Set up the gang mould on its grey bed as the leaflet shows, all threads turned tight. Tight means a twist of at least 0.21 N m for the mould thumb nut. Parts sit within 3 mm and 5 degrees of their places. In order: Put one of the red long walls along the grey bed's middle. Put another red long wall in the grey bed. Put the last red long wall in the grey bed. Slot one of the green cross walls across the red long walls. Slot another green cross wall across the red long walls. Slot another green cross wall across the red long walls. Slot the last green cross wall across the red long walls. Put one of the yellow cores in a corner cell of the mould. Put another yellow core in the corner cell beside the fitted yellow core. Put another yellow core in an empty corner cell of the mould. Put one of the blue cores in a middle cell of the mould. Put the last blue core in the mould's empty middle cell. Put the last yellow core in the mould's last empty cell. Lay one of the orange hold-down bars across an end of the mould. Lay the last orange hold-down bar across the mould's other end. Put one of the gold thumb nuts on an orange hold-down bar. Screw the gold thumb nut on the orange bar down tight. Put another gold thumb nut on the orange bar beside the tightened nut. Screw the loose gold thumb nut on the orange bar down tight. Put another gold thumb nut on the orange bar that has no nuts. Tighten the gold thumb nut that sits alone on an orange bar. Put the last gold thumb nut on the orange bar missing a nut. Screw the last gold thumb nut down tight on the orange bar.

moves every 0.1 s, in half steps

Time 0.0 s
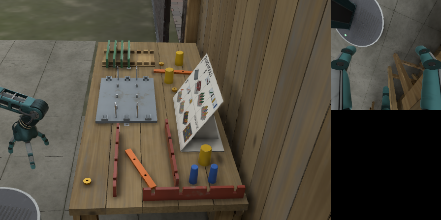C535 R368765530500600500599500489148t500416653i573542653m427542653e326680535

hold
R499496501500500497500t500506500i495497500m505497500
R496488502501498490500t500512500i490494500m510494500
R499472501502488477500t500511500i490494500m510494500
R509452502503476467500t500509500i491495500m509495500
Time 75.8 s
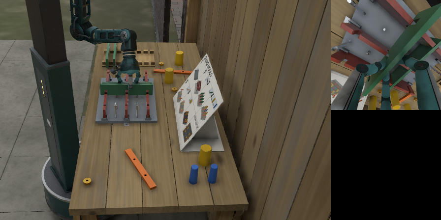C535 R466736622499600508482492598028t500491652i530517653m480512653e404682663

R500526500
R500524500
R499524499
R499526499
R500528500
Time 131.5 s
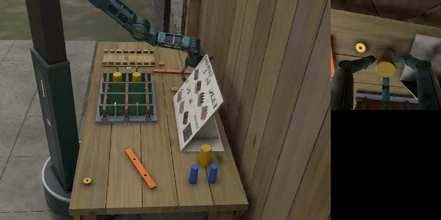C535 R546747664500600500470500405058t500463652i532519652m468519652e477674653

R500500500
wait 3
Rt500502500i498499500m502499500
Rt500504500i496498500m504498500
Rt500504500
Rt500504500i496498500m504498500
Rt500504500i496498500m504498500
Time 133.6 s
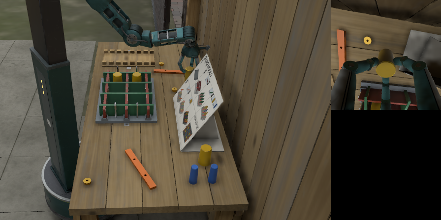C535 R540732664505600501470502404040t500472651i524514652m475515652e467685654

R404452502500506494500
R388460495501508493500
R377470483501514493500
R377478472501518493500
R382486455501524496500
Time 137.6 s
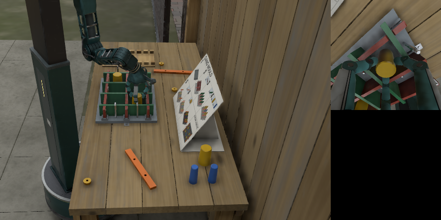C535 R476743611500600499410499456045t500470652i526515652m473516652e419704651

Rt500498500i501501500m499501500
Rt500495500i505503500m496502500
Rt500494500i506503500m495503500
hold
Rt500498501
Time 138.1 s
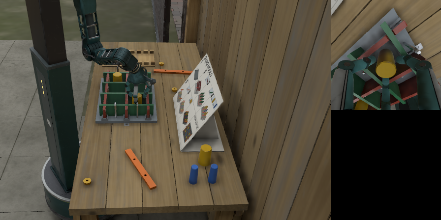C535 R476744611499600500410499456058t500463652i532519652m468518652e419704651

Rt500499501
Rm500500501
R500498500
R500490500
R501478501
R506464508
R517454520
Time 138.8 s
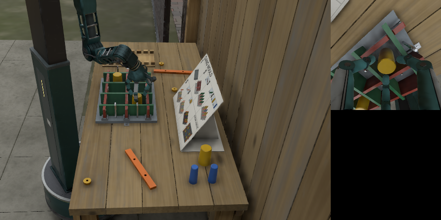C535 R476739611500600499410499456058t500463653i533519652m468519653e420704651

R538462548500500503500
R556476575
R561486596
R557490603
R546492596
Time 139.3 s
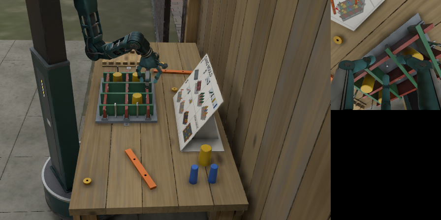C535 R489733632498600499410498456058t500463653i533519652m468519653e423704653

R535492580
R523496561501500496500
R516498542
R507500522
hold
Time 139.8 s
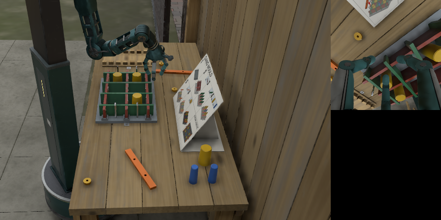C535 R495732647500600499410499456058t500463653i533519652m468519653e424704656

R500500500
hold
hold
hold
B497500505
B490500518
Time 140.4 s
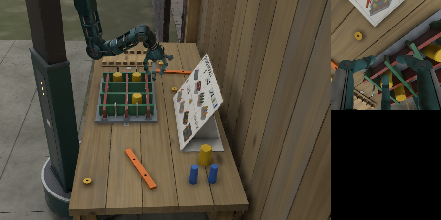C535 R495732647500600499411499455058t500463653i533519652m468519653e423704656

B481499536
B472499552
R493496499 B468498559
B468498559
R500500500 B473499550
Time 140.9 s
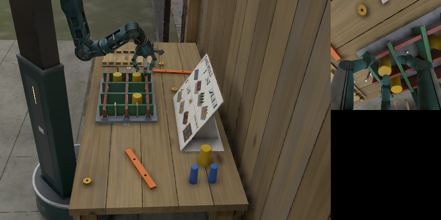C535 R481731657500600499421500438058t500463653i533519652m468519653e410704652

B480499534
B490500517
R504502501 B495500504
B492500498
B483500499
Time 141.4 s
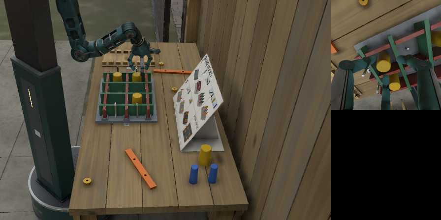C535 R477732657500600499424499435058t500463653i533519652m468519653e405704648

B473500499
B465500500
B457500500
B451500500
B445500500
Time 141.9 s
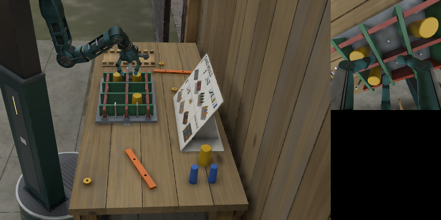C535 R462732640500600499424499435058t500463653i533519652m468519653e392704633

B441500500
B437500500
B433500500
B431500500
B430500500
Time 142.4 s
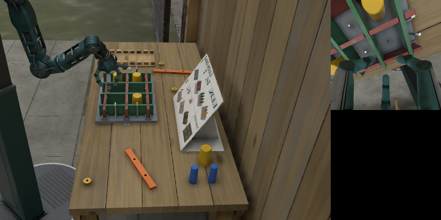C535 R439731613500600499424500435058t500463653i533519652m468519653e369704606

B429500500
B430500500
B432500500
B435500500
B438500500
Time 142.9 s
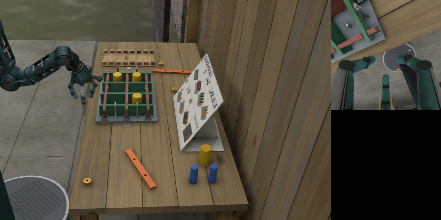C535 R414731584500600499424500435058t500463653i533519652m468519653e345704578

B443500500
B448500500
B455500500
B462500500
B470500500
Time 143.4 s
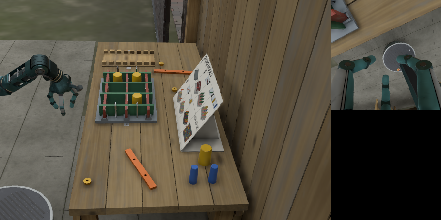C535 R398731565500600500424500435058t500463653i533519652m468519653e327704558

B478500500
B486500500
hold
B501500496
B506500490
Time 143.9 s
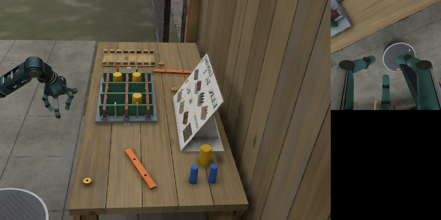C535 R395731561500600499424500435058t500463653i533519652m468519653e323704553

B511500481
B516500473
R503500500 B520499465
B524499458
B529499452
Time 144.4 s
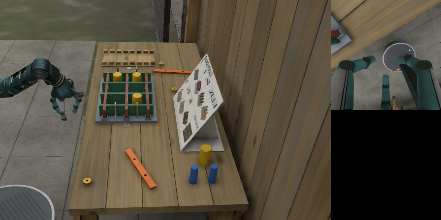C535 R405731556500600499416500445058t500463653i533519652m468519653e331704556

B533498446
R501502499 B536498439
B539498435
B542497431
B544497425
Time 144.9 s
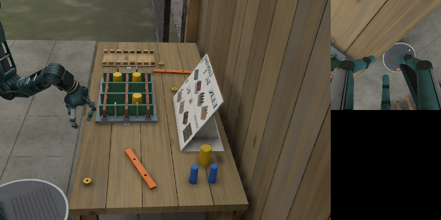C535 R421731543500600499405500468058t500463653i533519652m468519653e349704562

B546496423
B547496421
B549496419
B549496419
B549496418
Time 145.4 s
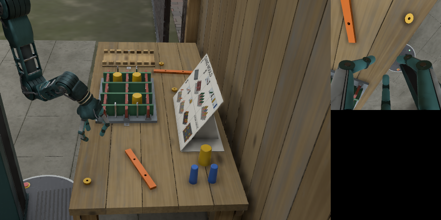C535 R437732523499600499400499498058t500463653i533519652m468519653e374704562

B548496419
B548496420
B547496423
B545496426
B542496430
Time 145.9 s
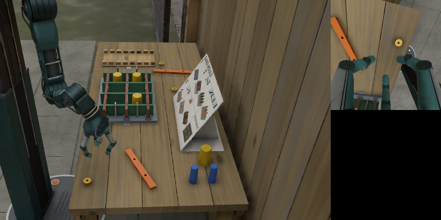C535 R446732498499600500404499528058t500463653i533519652m468519653e397704555

B540497434
B537497440
B534497445
B530498451
B526498459
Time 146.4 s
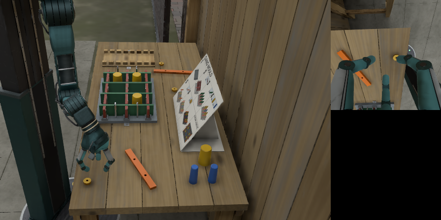C535 R448732480499600500412499548058t500463653i533519652m468519653e413704545

R499498501 B521498465
R499498501 B517498473
B512499481
B508499488
R500500503
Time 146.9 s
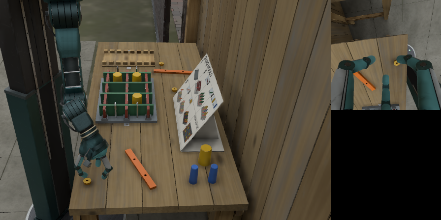C535 R448732473499600500417499555058t500463653i533519652m468519653e419704540

hold
hold
hold
hold
R501500499
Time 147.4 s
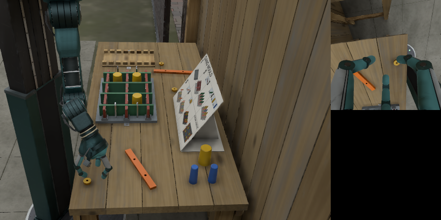C535 R447732473499600500417500555058t500463653i533519652m468519653e419704540

hold
hold
hold
R519500506500496500500t500505500i496498501m505497500 B500500500
R542500511500492500500i492495501
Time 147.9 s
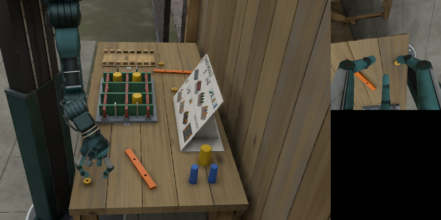C535 R450732474499600500416499554054t500465653i531518652m470517653e419704540

R567500515500486500500t500505500i495497501m505497500
R587500520500480500500t500505500i495497500m505497500
R605500525500470500500t500503499i496498498m505497498
R615500529501464499500t500509498i489494496m511494496
R619500527501460499500t500501499i498499499m502499499
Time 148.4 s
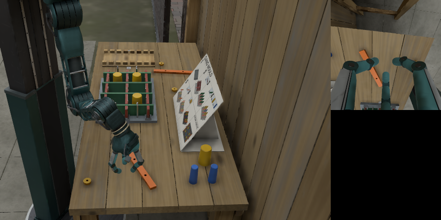C535 R476732480499600500405499530033t500474651i521512651m479512651e426703536

R619500527500456497500t500505499i494497499m505497499
R619498527500454497500t500497501i504502502m495503502
R619498530501454499500
R619500530501456499500
R619500527500458497500m498501501
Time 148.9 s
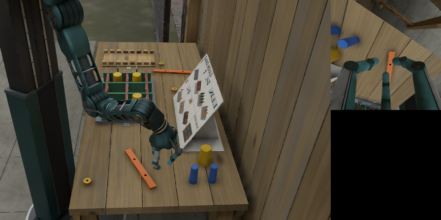C535 R509732488499600500401499489039t500472652i523513652m476514652e443697527

R619498527500460497500
R616500527500464497500
R605504525501470499500
R586510519501478499500
R554520512500488497500
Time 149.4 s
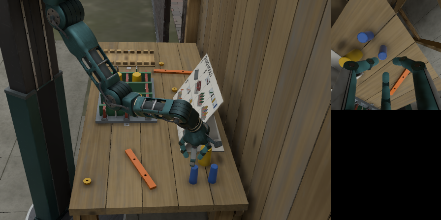C535 R536733495499600500408499462040t500472652i524514652m476514653e463684522

R523528505500496497500
R503520500
hold
hold
hold
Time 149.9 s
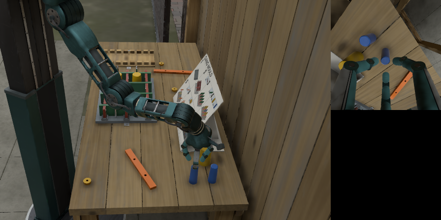C535 R538736495500600500408500461040t500472652i524514652m476514653e465683522

hold
hold
R501508501
R501514501
R501518501
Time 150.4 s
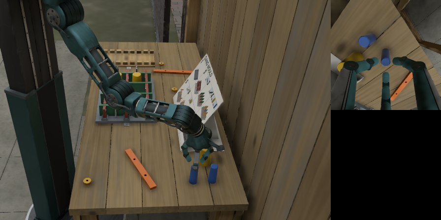C535 R538739495500600500408500461040t500472652i524514652m476514653e465683522

R501522501
R500526500
R499528501
R500524500
R500520500
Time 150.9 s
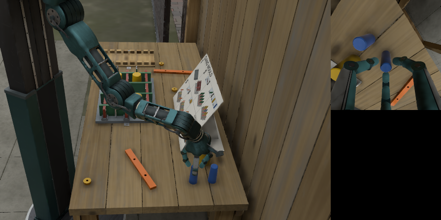C535 R538745495500600500408500461040t500472652i524514652m476514653e465683522

R500512500
R500508500
hold
hold
hold
Rt500504500i496498500m505497500
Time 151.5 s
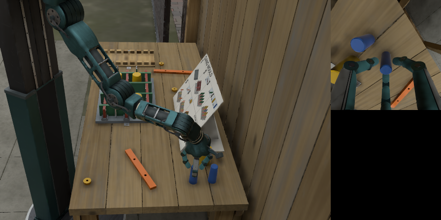C535 R538747495500600500408500461039t500472652i524514652m476514653e465683522

hold
Rt500504500i496498500m505497500
Rt500504500i496498500m505497500
Rt500504500i496498500m505497500
Rt500504500i496498500m505497499
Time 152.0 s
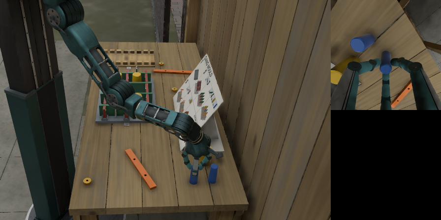C535 R538747495500600500408500461026t500478652i519511653m482510653e465683522

Rt500499500i499499499m502499499
Rt500508496i488493494m513492493
Rt500518491i477487486m524486485
Rt500524487i470483479m530483478
R500488500t500523488i471483480m529483479
R497466500
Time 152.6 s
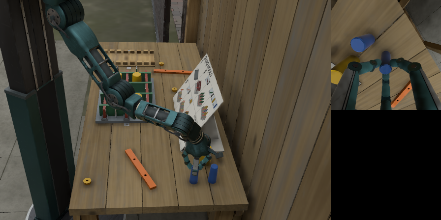C535 R538746495500600500408500461023t500479651i517510652m484509652e465683522

R489440509500498500500i472484481
R473422527500494500500
R454420550500490500500
R434432570500486500500
R422448586501480501500
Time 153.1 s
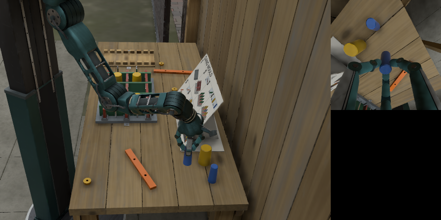C535 R528728505501600499411501455023t500480651i517510652m484509652e457691528

R418464593500478503500
R418476596500476503500
R418484599501476501500
R418490602503474503500
R420496603503472503500
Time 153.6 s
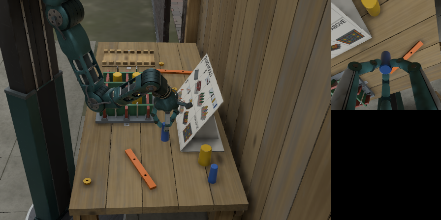C535 R506721530501600499423500437022t500480651i517510652m484509652e442700541

R423500606501470501500
R424500607501470501500
R426500608501470501500
R429502611501470501500
R432502611501472501500
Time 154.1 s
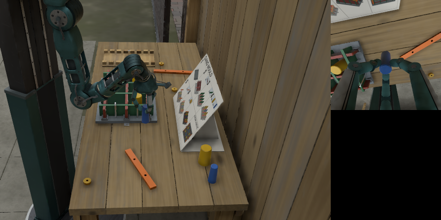C535 R486721559501600499443500418022t500480651i517510652m484509652e424704551

R433502612501472501500
R435500614501470501500
R438500616503470503500
R440502616503472503500
R442502617501474501500
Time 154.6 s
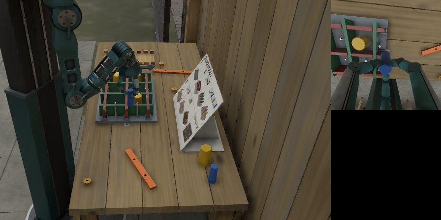C535 R468721589500600499466499406022t500480651i517510652m484509652e416705551

R445502620503474500500
R446504621503476500500
R449510621501478501500
R450518620501480501500
R457532610503482503500
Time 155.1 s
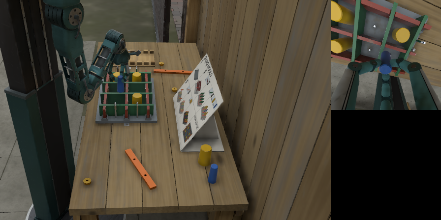C535 R454723621500600499487499401022t500480651i517510652m484509652e422704560

R466550588504486501500
R479556559503492500500
R490552529i473483481m528482480
R496538510
hold
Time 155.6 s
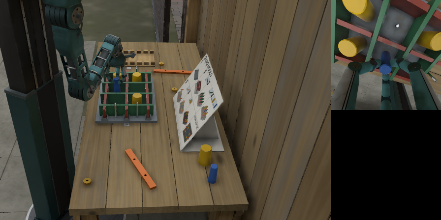C535 R449735634500600499493499400022t500480651i517510652m484509652e421704562

Ri473483481m528482480
R500500500i473483481m528482480
Ri473483481m528482480
Ri473483481m528482480
Ri473483481m528482480
Ri473483481m528482480
Ri473483481m528482480
Ri473483481m528482480
R500504500i473483481m528482480
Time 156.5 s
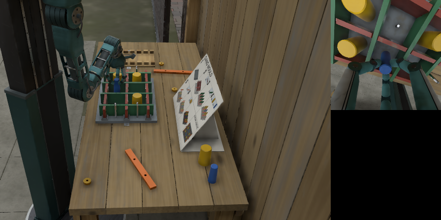C535 R449736634500600500493500400022t500480651i517510652m484509652e421704562

R499508499501500501500i473483481m528482480
R499512499i473483481m528482480
R500516500i473483481m528482480
R500518500i473483481m528482480
R500518500i473483481m528482480
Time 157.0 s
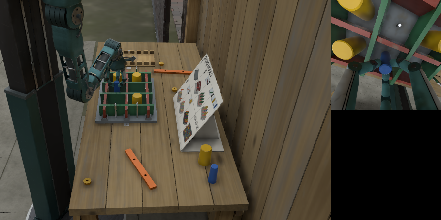C535 R448740634499600500494500400022t500480651i517510652m484509652e420704560

R500518500i473483481m528482480
R500516500i473483481m528482480
R500512500i473483481m528482480
R500508500i473483481m528482480
Ri473483481m527482480
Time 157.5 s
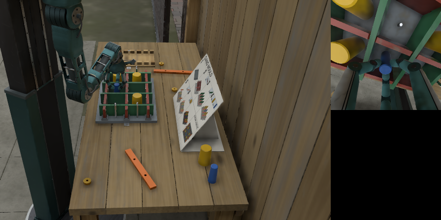C535 R448743634499600501494501400022t500480651i517510652m484509652e420704559

Ri473483481m528482480
Ri473483481m527482480
Ri473483481m527482480
R500502500t500512495i485491492m515490492
Rt500499500i499500500m501500500
Ri501500500m499500500
R500502500t500499500i501501500m499501500
Rt500499500i501501500m499501500
Rt500498500i502501500m498501500
Rt500494500i505503500m494504500
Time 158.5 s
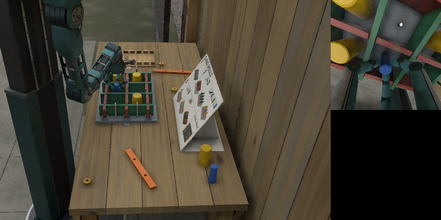C535 R448744634499600500494500400029t500476652i520511652m481511653e420704559

Rt500494500i505503500
Rt500497501
hold
hold
R500498500
R500488500
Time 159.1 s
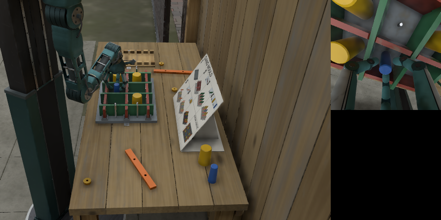C535 R448743634499600501494501400040t500472653i524514652m475514653e420704559

R500470500
R509454487
R528442466
R548450441
R567472415
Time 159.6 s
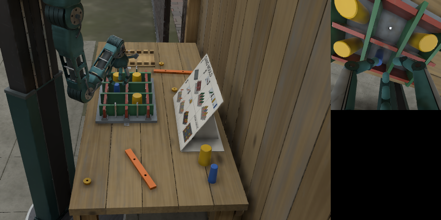C535 R454732627500600501493501400040t500472653i524514652m475514653e421704559

R577490400497504500500
R580498397497508500500
R582500398499510499500
R582500398499512499500
R583502397497518500500
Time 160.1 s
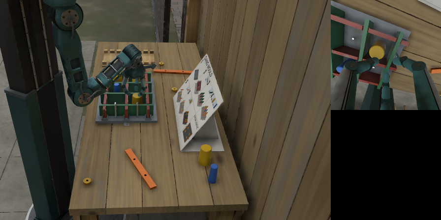C535 R476730600500600501486501401040t500472653i524514652m475514653e422705555

R583502397497522500500
R583502397499526499500
R583500397499532499500
R583500397497538500500
R583500397497542500500
